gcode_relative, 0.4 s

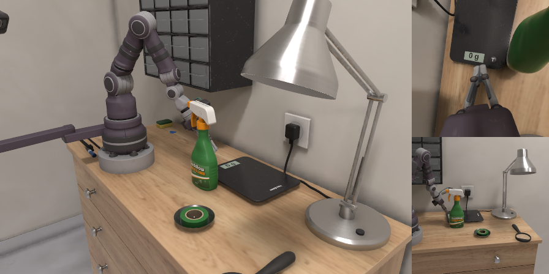R 215 171 795, 42 35 -84, 40 -90 -18, 0. Camera 897 -348 1142, -76 55 -34, 59 80 -2

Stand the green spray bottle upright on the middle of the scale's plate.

G91 G1 X-27.9 Y-34.2 Z50.8 A-7.7 B7.2 C-2.1 S15.0
